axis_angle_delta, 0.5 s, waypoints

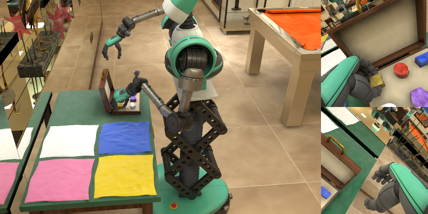R 394 -343 1027, 0 -1 -100, 100 9 0, 52, tips 15 13 125, 21 80 126, 4 80 126, -12 81 122, -28 83 109. L 361 -99 841, 6 -27 -96, -100 4 -7, 26, tips 14 -27 124, 21 -68 125, 5 -69 126, -12 -63 121, -27 -65 109. Base. Camera 290 1479 1806, -8 -84 -53, -100 10 0

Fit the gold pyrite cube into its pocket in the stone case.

right position: 0.0 0.0 0.0; gripper: 5.2; thumb: 0.0 0.0 0.0; index: 0.0 0.0 0.0; middle: 0.0 0.0 0.0; ring: 0.0 0.1 0.0; little: 0.0 0.0 0.0
left position: 0.0 0.0 -0.1; gripper: 3.3; thumb: 0.0 0.4 0.0; index: 0.0 -0.4 0.0; middle: 0.0 -0.3 0.0; ring: 0.0 -0.4 0.0; little: 0.0 -0.4 0.0
base: 0.0 0.0 0.0
